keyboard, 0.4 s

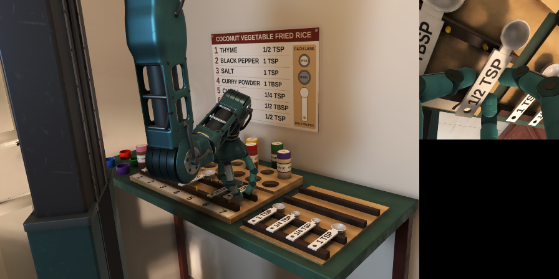R 52 425 932, 21 97 -14, 66 -25 -71, 26, tips 0 -25 148, 17 10 153, -17 10 152. Base. Camera 479, -2 28 96, 100 7 0

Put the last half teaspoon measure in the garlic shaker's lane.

> f8 s1 l1 x1
